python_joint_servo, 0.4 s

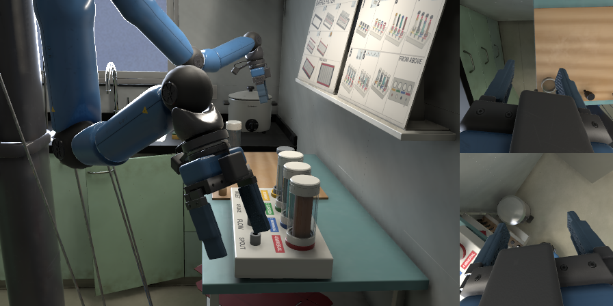R joints 42 -5 126 -1 -94 1, 383 -483 201, 34 -33 -88, -68 -73 1, 94. L joints 42 43 65 12 -99 -52, 578 601 227, 25 -6 -97, -21 -98 0, 67. Torso joints 824. Base. Camera 327 -1022 486, 7 96 -28, 100 -7 2
right.servo_j([0.733, -0.084, 2.208, -0.010, -1.633, 0.011])
right.gripper.move(0.094)
left.servo_j([0.738, 0.745, 1.136, 0.215, -1.722, -0.905])
left.gripper.move(0.067)
torso.move(0.824)
base.move(0.000, 0.000, 0.000)

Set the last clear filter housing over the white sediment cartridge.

right.servo_j([0.716, -0.079, 2.201, -0.021, -1.633, 0.023])
left.servo_j([0.735, 0.762, 1.093, 0.213, -1.700, -0.907])
base.move(-0.086, -0.033, -0.006)
